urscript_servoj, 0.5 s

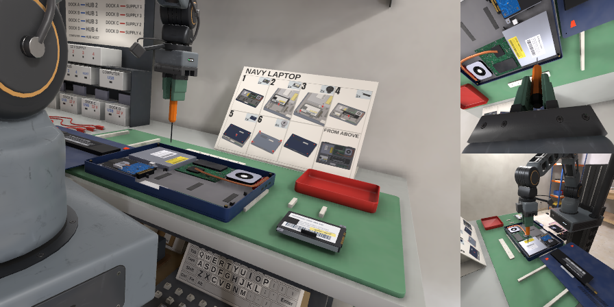R joints -30 34 84 0 61 29, 514 258 176, 1 0 -100, -2 100 0, 18. Torso joints 540. Base. Camera -6 -317 257, 78 57 -27, 62 -78 12
servoj([-0.5167, 0.6003, 1.4636, 0.0001, 1.0688, 0.4996])
rq_move(207)
set_torso([0.540])
set_base([0.000, 0.000, 0.0000])

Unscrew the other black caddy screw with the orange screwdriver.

servoj([-0.6724, 0.3254, 1.8949, 0.0020, 0.9233, 1.7679])
rq_move(229)
set_base([0.000, 0.000, -0.0001])
